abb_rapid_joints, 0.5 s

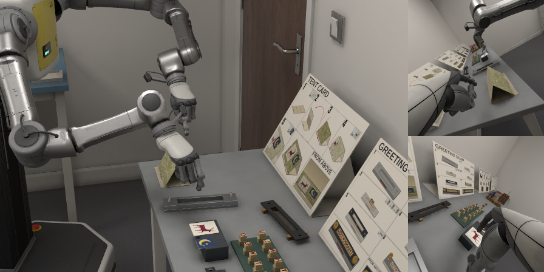R joints 21 50 -14 98 14 -84 75, 660 -555 125, 18 -2 -98, 59 -80 13, 35, tips 14 15 126, 16 87 127, 7 47 80, -11 44 71. L joints 81 30 -89 87 -114 25 -150, 583 -137 98, 5 -20 -98, -51 84 -20, 0, tips 27 -85 102, 31 -118 131, 5 -44 71, -11 -41 63. Torso joints 721. Base. Camera 832 -2085 969, -8 91 -42, 100 9 -1
T_ROB_R: MoveAbsJ [20.8,50.4,-13.8,98.2,14.2,-83.8,74.7], vmax, fine, tool0;
T_ROB_R: g_MoveTo 35.3;
T_ROB_R: Set_thumb [13.5,15.3,126.1];
T_ROB_R: Set_index [15.9,86.7,127.1];
T_ROB_R: Set_middle [6.6,46.8,80.1];
T_ROB_R: Set_ring [-10.8,43.6,71.2];
T_ROB_L: MoveAbsJ [80.8,30.2,-89.3,87.0,-114.2,24.9,-150.1], vmax, fine, tool0;
T_ROB_L: g_MoveTo 0.0;
T_ROB_L: Set_thumb [27.3,-85.5,101.5];
T_ROB_L: Set_index [31.1,-118.5,131.4];
T_ROB_L: Set_middle [5.4,-43.5,70.5];
T_ROB_L: Set_ring [-10.6,-40.8,62.9];
Set_torso [720.8];
Set_base [0.0,0.0,0.0];

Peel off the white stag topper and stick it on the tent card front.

T_ROB_R: MoveAbsJ [35.6,48.6,-16.3,72.3,18.0,-88.9,76.8], vmax, fine, tool0;
T_ROB_R: g_MoveTo 35.5;
T_ROB_R: Set_thumb [13.5,15.0,125.6];
T_ROB_R: Set_index [15.9,86.8,127.2];
T_ROB_R: Set_middle [6.7,46.3,80.2];
T_ROB_R: Set_ring [-10.8,43.6,71.3];
T_ROB_L: MoveAbsJ [81.9,27.9,-90.7,81.9,-108.2,22.8,-155.3], vmax, fine, tool0;
T_ROB_L: Set_thumb [27.3,-85.3,101.9];
T_ROB_L: Set_index [31.4,-117.9,131.2];
T_ROB_L: Set_middle [5.6,-43.2,69.9];
T_ROB_L: Set_ring [-10.6,-40.9,62.9];
Set_base [0.0,-0.1,0.0];
